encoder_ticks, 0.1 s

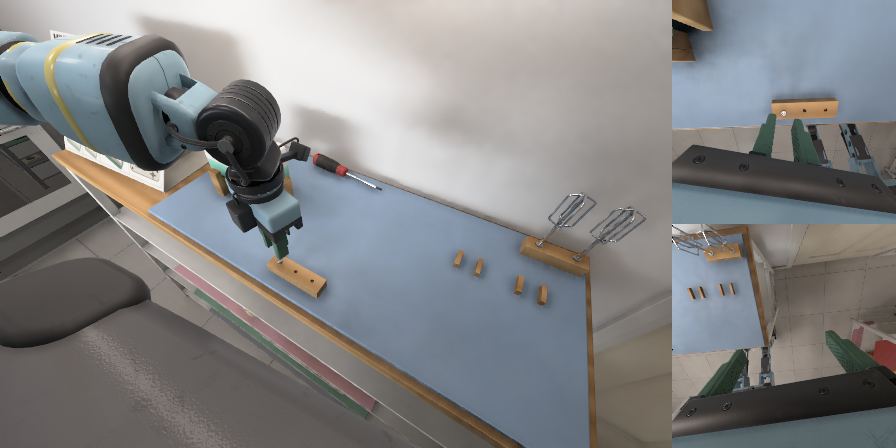R joints 153 62 -91 103 -64 115 -133, 417 -350 297, -1 0 -100, 0 -100 0, 110. L joints 144 56 -113 131 -79 80 49, 381 234 84, -1 0 -100, -38 -93 0, 23. Torso joints 403. Base. Head 25 48. Camera 187 33 426, 61 28 -74, 42 -91 0
3791,2751,1012,3222,1317,3361,537,110,3681,2686,766,3538,1152,2963,2605,23,403,0,0,2048,2333,2594

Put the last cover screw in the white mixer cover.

3789,2753,1010,3224,1316,3359,536,110,3668,2681,746,3542,1129,2939,2610,23,404,0,0,2048,2331,2594
